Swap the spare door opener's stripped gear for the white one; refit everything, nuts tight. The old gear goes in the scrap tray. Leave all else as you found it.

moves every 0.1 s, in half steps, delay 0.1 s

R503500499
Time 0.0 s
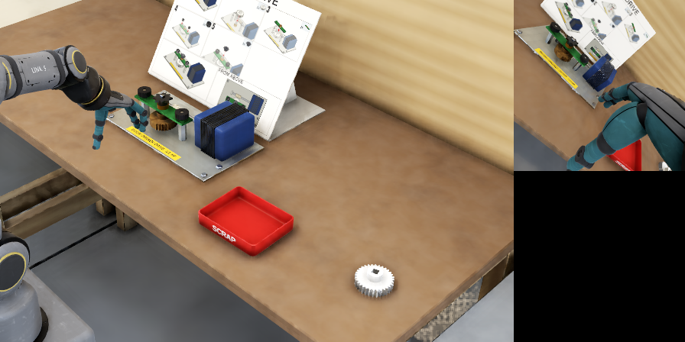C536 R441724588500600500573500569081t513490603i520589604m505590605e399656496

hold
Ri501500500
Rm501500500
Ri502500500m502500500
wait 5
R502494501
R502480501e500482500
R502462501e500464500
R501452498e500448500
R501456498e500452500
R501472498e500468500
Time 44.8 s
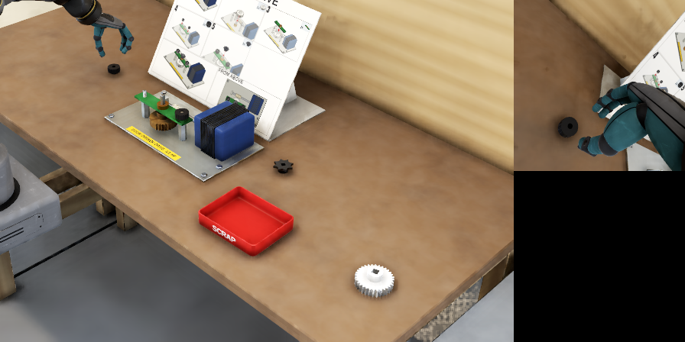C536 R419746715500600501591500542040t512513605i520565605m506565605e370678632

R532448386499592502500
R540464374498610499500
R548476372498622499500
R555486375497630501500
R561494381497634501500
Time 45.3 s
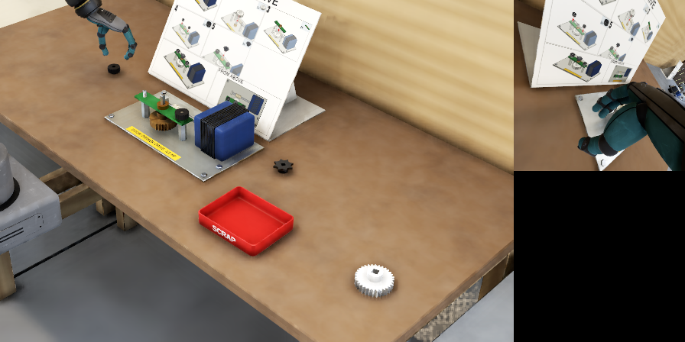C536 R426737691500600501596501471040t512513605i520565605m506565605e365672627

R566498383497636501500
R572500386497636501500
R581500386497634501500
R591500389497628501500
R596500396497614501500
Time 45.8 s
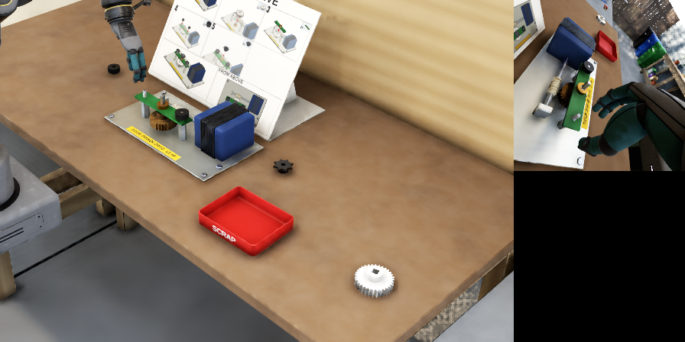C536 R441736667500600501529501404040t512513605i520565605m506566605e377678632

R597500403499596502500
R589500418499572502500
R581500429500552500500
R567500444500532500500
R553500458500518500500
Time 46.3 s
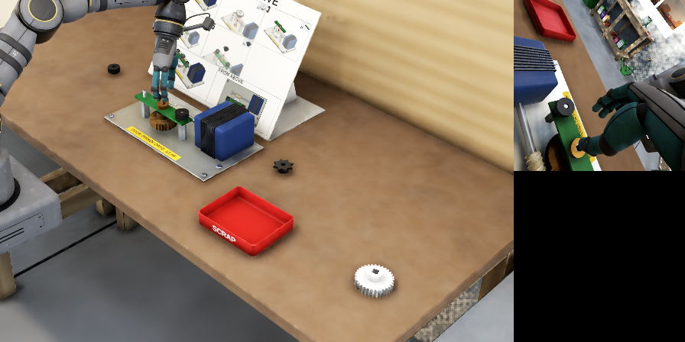C536 R459736649500600500469500405040t512513605i520565605m506566605e399685631

R540500471500508500500
R525500481
R514500489
hold
hold
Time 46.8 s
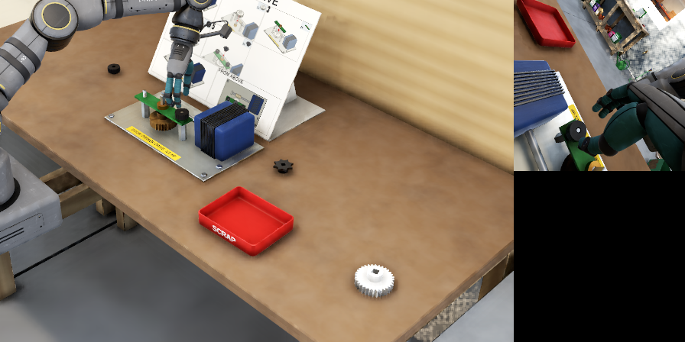C536 R466736643500600500464500407040t512513605i520565605m506566605e406688628

hold
R500516500
R500532500
R499542502
R500540500t500504500i500497500m500498500e495516511
R500532500t500506500i500495500m500495500
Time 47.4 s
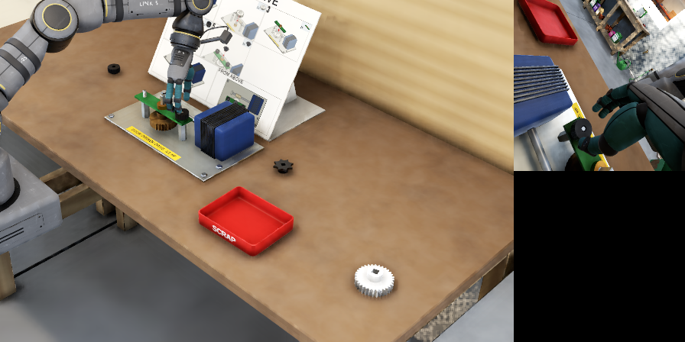C536 R466740644500600500464500407040t512513605i520565605m506566605e406689629

R501524498i500495500
R500514500t500505500i500495500m500495500
R501508498t500504500i500495500m500495500
Rt500504500i500495500
Rt500499500i500495500m500496500
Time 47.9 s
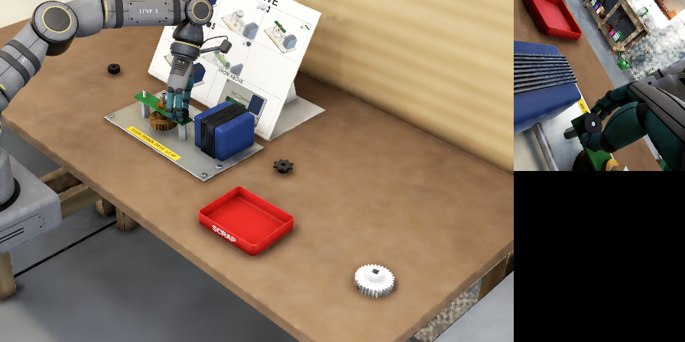C536 R466745644500600500464500407028t512519605i520559605m506559605e405691630

Ri499500500m500498500
Rt501507498i499497499m500498499
Rt501515496i499495498m500496498
R500500500500492500500t502519495i499492498m500494498
R501500498500454500500
R501498498500408500500t501516496i499492498
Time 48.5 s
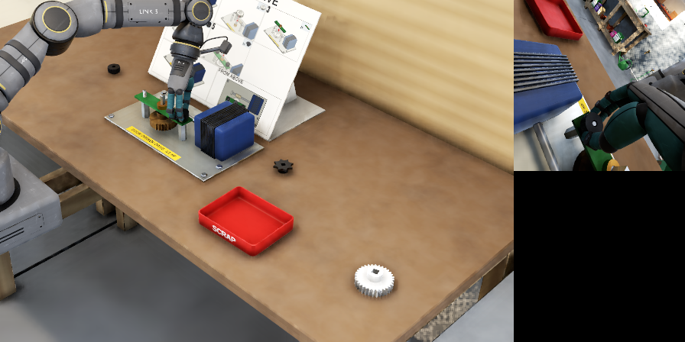C536 R466746644500600500466500406024t513521604i520557605m506557605e405691630

R502498496500372500500
R502498496500358500500m499493498
R502498496500354500500
R502498496500354500500
R502498496501354498500
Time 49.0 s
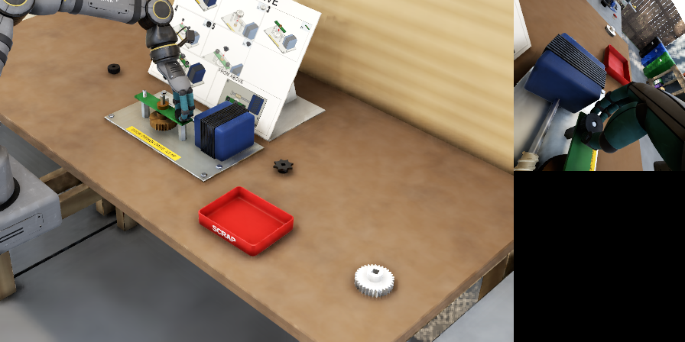C536 R466746644499600500555501416023t513520604i520556605m505556605e386676630

R504498497501354498500
R503500499501354498500
R505502503502358501500t499516495i499491497m502500499
R506502505502378501500
R504500506502404501500t498514496i499489497
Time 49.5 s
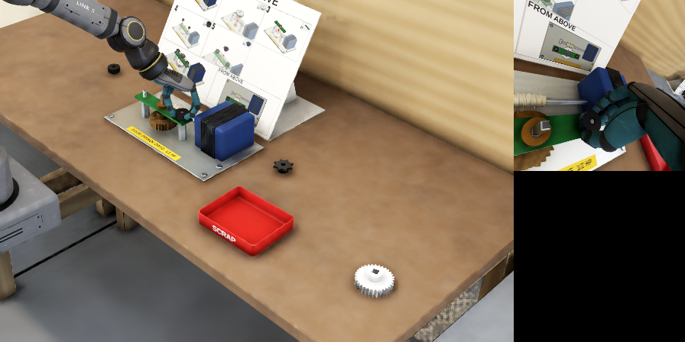C536 R466746643499600499600501506021t513522604i520558605m504554604e381657611

R503498504503424499500e554480422
R503498504502432501500
R504500502502430501500t504513497m500495499e553496437
R504498502502428501500
R503498504502424501500
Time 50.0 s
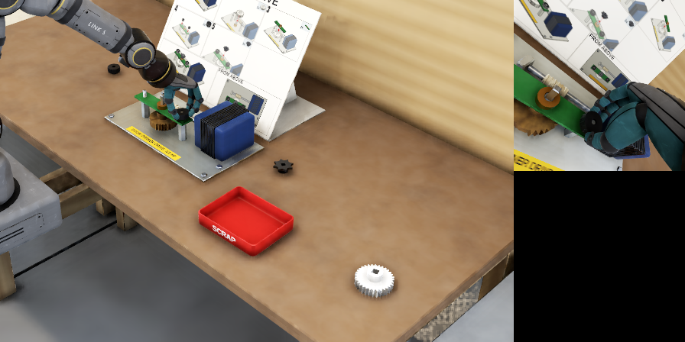C536 R467746643500600499580501560021t510523604i521557605m505555604e393652593

R500498504502422501500t505513497
R500498504502402501500
R500498504504380502500
R499498506504362502500
R498498504504356502500
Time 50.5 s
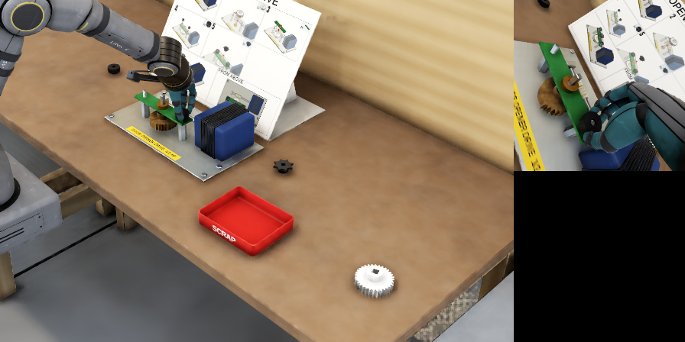C536 R467746644500600499522501597021t511522604i521557605m505554604e405656583

R496498503502354501500t505515496i498491498
R497500501499354502500
R496500500499354502500
R496500498500356500500
R495500497500356500500
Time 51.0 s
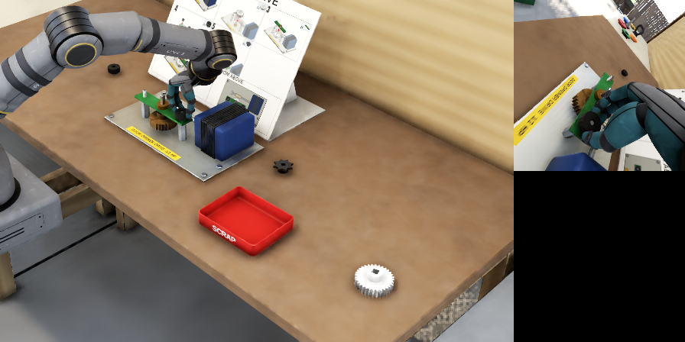C536 R467745644500600501425500566022t512521604i520557605m505554604e425673586

R496500495498362499500
R497500496497398501500
R498500495496444500500
hold
hold
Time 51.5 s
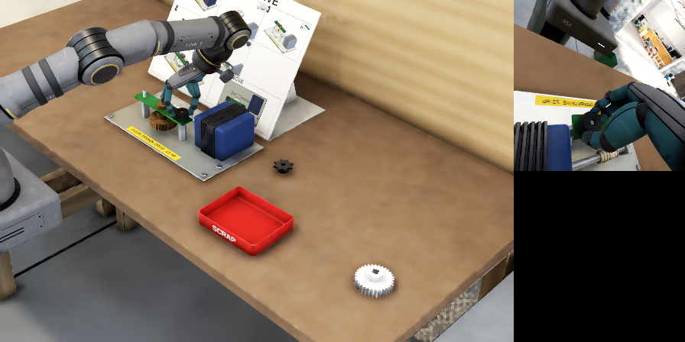C536 R466745645499600501400499496022t512521604i520557605m505554604e431690601

R500500496
Rt503513497i498492498m501498499
R500498496t501505499i499497499m500499499
R500496496498506499500t500499500i500501500m500501500
R502492496498544499500t500499500m500501500
R502488496498590499500t501499500i500502500m500502500
R504486497500628500500t501498500i500503500m500502500
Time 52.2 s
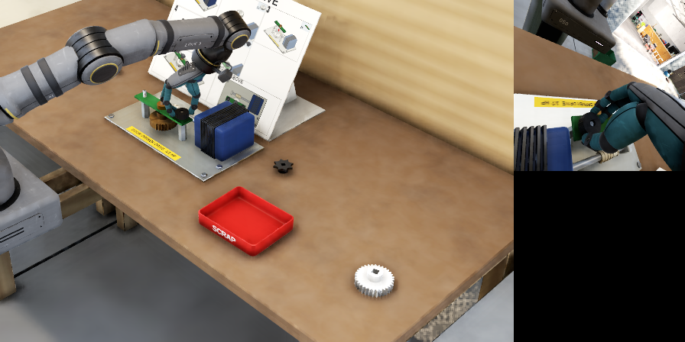C536 R466745644500600500400500506025t511519604i520558606m505555604e431689601

R504486497500644500500t501496500i500505500m500506500
R504490497500648500500t501496500i500504500m500506501
R504494497499648502500t501498500i500502500
R502496496499648502500
R502498496500650500500m501501500
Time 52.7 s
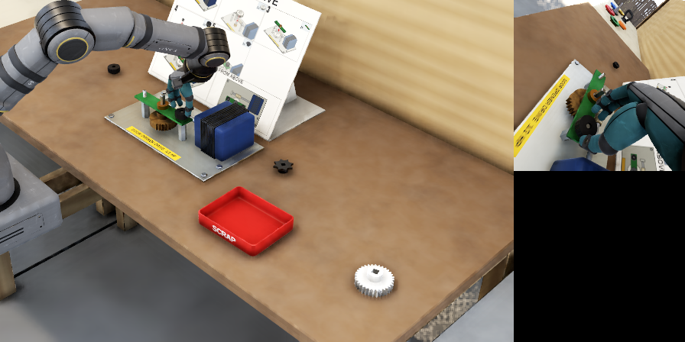C536 R466743644500600500453500588035t513515604i520563606m505562605e422669584

R503500495500650500500
R504500493500648500500
R504500493500628500500
R503498495501604498500
R504498497499584497500
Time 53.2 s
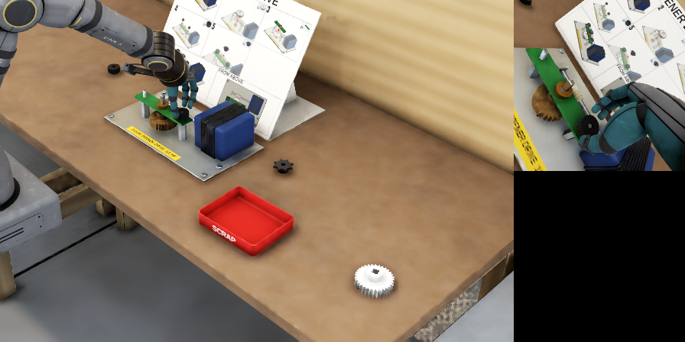C536 R466743644499600500551501586035t513515604i520563606m506563605e403654583

R503498499501576498500
R502498501500574500500
R502496501501574498500e452498554
R503496499501572498500
R504496497499574497500
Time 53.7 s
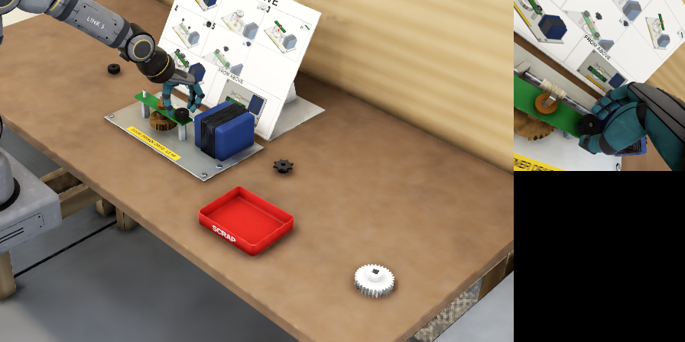C536 R466743643498600500588502547035t513515604i520563606m506563605e392652593

R504498497499592497500
R504496500499616497500
R504494500499636497500
R504494502499646497500
R501498498497648496500
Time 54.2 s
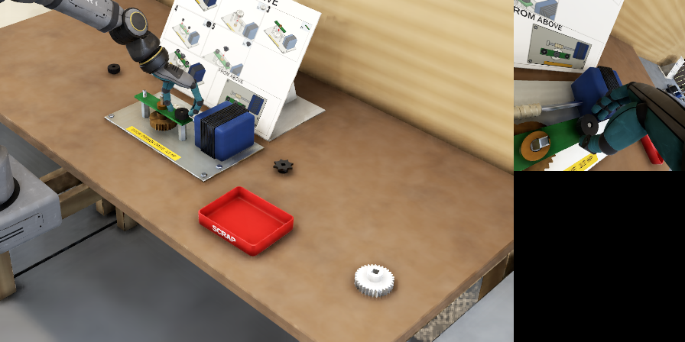C536 R466743643499600501596502472035t513515604i520563606m506562605e383657609

R500500500498646499500m499501500
R499504502498646499500
R499506502500646500500t500502500i500498500m500499500
R499512502499646502500t500505500i500494500m500495500
R499514502499642502500
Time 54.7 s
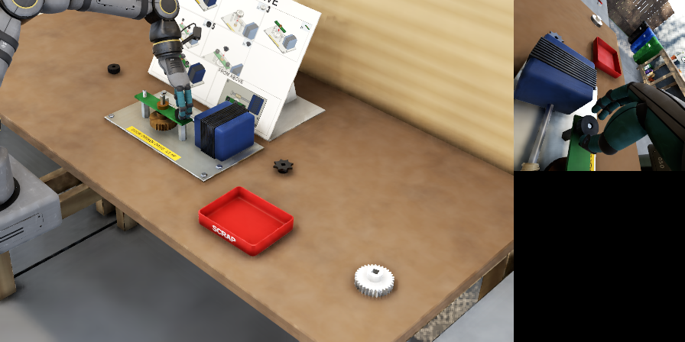C536 R466743643501600500521500402033t513516604i520562606m505562605e391675628

R500512500499606502500t500505500i500494500m500495500
R501508498499560502500t500499500i500494500m500495500
Ri500499500m500495500
R500500500502502501500t501503499i499497499m500500499
R502500501502462501500t501512498i499495498m500498499
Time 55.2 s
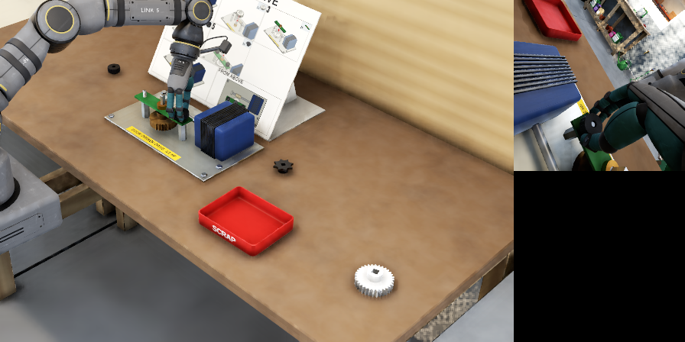C536 R466745644500600499464499407026t512518605i521557606m505556605e407689629

R503498499502416501500t502517496i499492498m500496498
R501498498501376498500i499492498m500495498
R502498496501360498500t501515496i498491498m500494498
R502498496498354499500t501515496i498490497
R502498496498352499500m500494498
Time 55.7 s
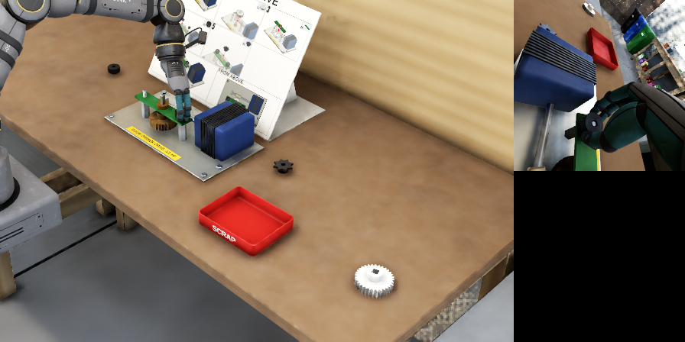C536 R466745644500600501531501405023t513521604i520557606m505556605e393678629

R504498497498352499500t501516496
R504498497500354500500
R503498499500354500500
R504502502502354501500t497517496m501499499
R504502502502374501500t495516495m501498498
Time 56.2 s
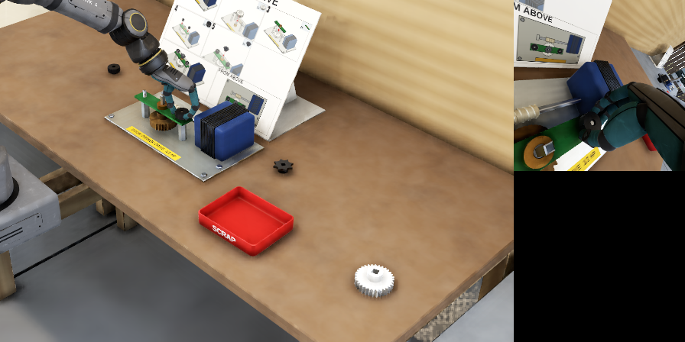C536 R466745643500600499598500482022t516521604i520557606m504554605e382659614

R502498501502398501500
R503498499502420501500
R503498499502428501500t500514496m500494498e550492429
R504498497502430501500
R505498498502428501500e552504439
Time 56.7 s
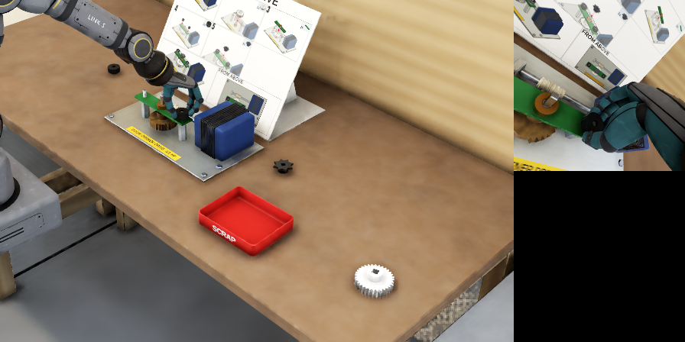C536 R466746644500600499586501551022t512522604i520557605m505556605e391652595

R504498500502428501500
R504498500502426501500
R504498502504410502500
R504498502504386502500
R503498504504366502500
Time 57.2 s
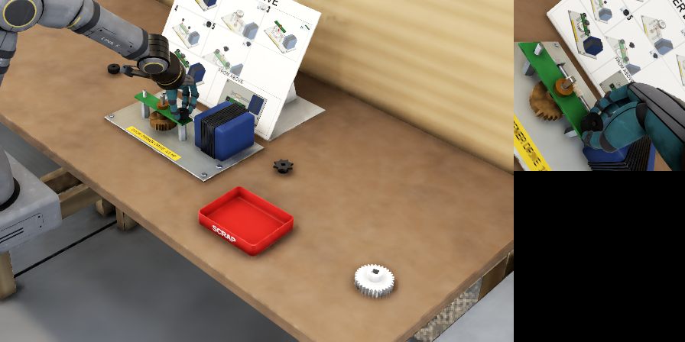C536 R466745644500600498544501590023t512522604i520557605m505556605e402654583

R504496502504356502500
R502498501504354502500
R502498501501354503500
R500498500501354503500
R500498500499354502500
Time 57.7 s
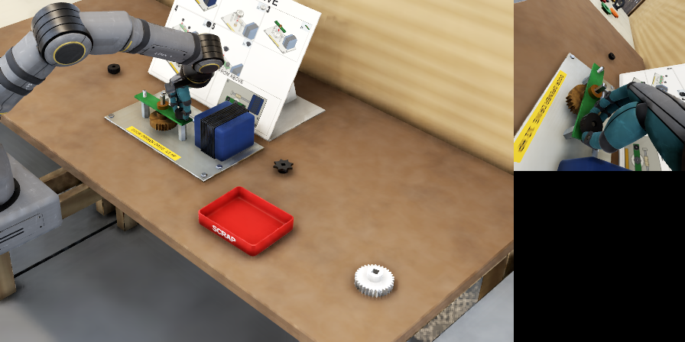C536 R466745644501600500445500583023t513521604i520556605m505555604e422669580

R500498500499356502500
R500498500499358502500
R500498500499390502500
R500498500499436502500
hold
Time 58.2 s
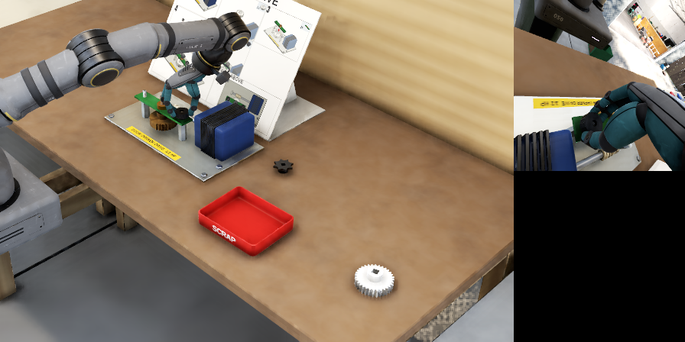C536 R466745644500600500400500501023t513521604i520557605m505555605e432689598

hold
hold
R500496500499500502500t499514496i499492498m500495498
R500494500499508502500t499506498i499496499m500498499
R501492498500548500500t500499500i500501500m500501500
R503488499500594500500t500499500
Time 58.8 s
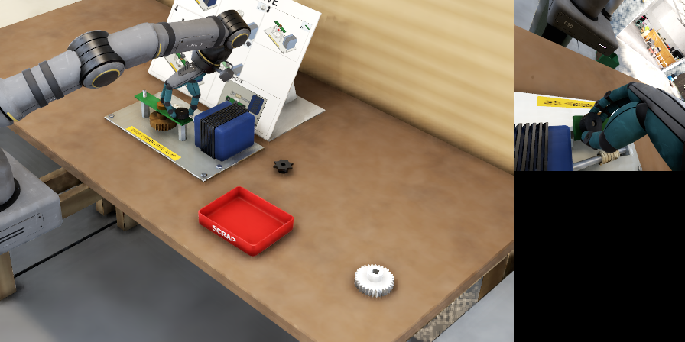C536 R466745644500600500400500497024t513521604i521557606m505556605e431691600

R503484499500630500500t500498500i500501500m500502500
R503482499501644503500t500498500i500502500m500502500
R501486498501648503500t500496500i500504500m500504500
R502492496501648503500t500497500i500504500
R502498496502648501500t500498500m500503500
